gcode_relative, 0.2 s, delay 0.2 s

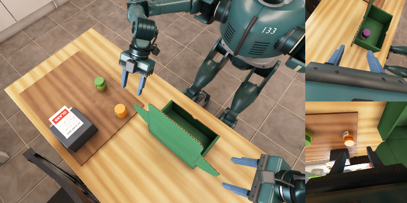R 576 -192 149, 54 11 -84, -19 98 1, 56. L 610 220 191, 14 -61 -78, -98 -22 0, 62. Base. Camera 786 123 741, -32 -33 -89, -66 75 -4

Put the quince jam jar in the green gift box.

T1 G91 G1 X10.7 Y-7.4 Z-13.9 A-0.3 B-0.4 C0.5 S56.0
